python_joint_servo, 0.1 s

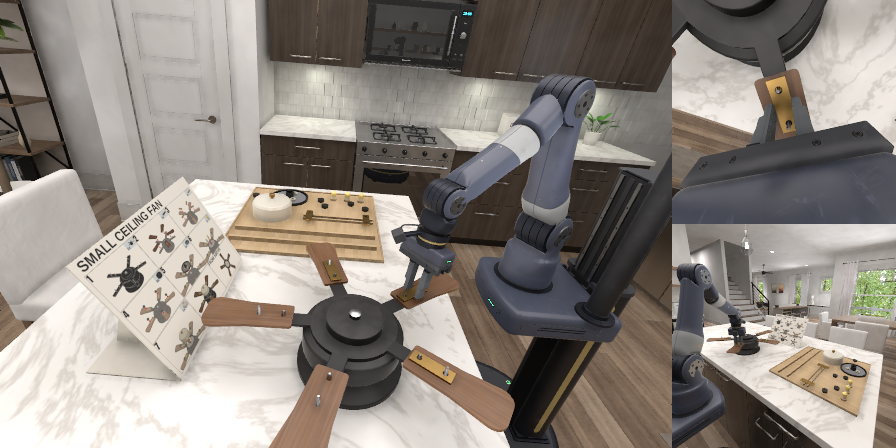R joints -30 27 92 1 52 -8, 448 231 132, 12 9 -99, 61 -80 0, 25. Torso joints 560. Base. Camera 639 844 614, 0 -88 -47, -100 -4 7
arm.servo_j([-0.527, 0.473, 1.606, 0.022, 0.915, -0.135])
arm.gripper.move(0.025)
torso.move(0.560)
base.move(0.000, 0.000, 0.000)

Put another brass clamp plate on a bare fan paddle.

arm.servo_j([-0.529, 0.474, 1.606, 0.021, 0.915, -0.133])
arm.gripper.move(0.038)
